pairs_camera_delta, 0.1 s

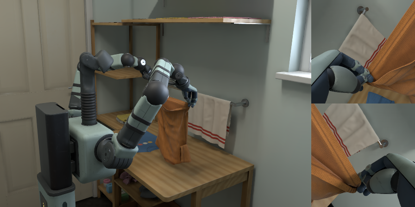R 154 7 1413, 5 96 29, 70 -24 68, 0, tips 12 55 95, 18 37 102, 4 33 99, -11 38 102. L 22 -45 1592, 6 96 28, -92 16 -36, 0, tips 11 -46 99, 17 -37 101, 3 -48 106, -10 -40 102. Base. Camera 726, 1 -97 -25

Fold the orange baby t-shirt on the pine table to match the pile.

R: position x=+1 y=+1 z=+0 rotation rx=-0.1 ry=+0.0 rz=+0.1 thumb thumb_x=+5 thumb_y=+14 thumb_z=-11 index index_x=-2 index_y=-15 index_z=-10 middle middle_x=+0 middle_y=+0 middle_z=+0 ring ring_x=+0 ring_y=+0 ring_z=+0 | L: position x=+1 y=+1 z=+1 rotation rx=+0.0 ry=-0.2 rz=+0.2 thumb thumb_x=+6 thumb_y=-22 thumb_z=-17 index index_x=-1 index_y=+12 index_z=-7 middle middle_x=+1 middle_y=+14 middle_z=-7 ring ring_x=+0 ring_y=+0 ring_z=+0 | base forward=+0 left=+0 turn_left=+0.0
